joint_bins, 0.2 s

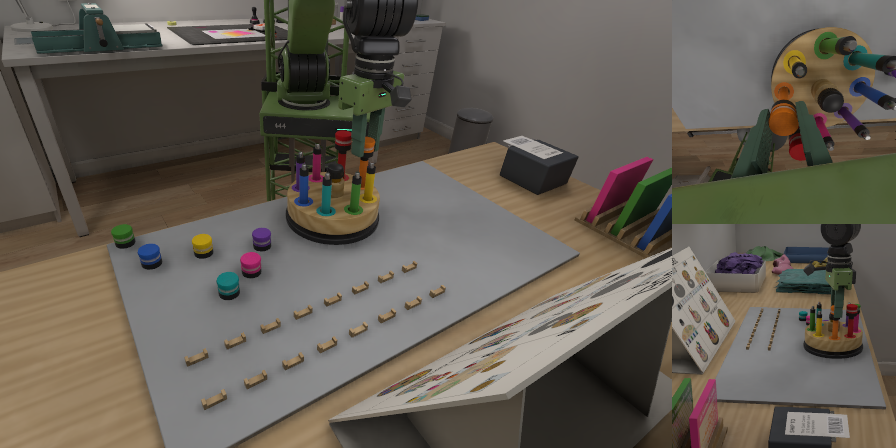R joints -14 26 116 0 37 149, 704 158 132, 0 0 -100, 70 -71 0, 30. Torso joints 575. Base. Camera 1386 93 442, -82 3 -57, -1 100 6

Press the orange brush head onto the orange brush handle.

128 128 128 128 128 128 1 128 128 128 128
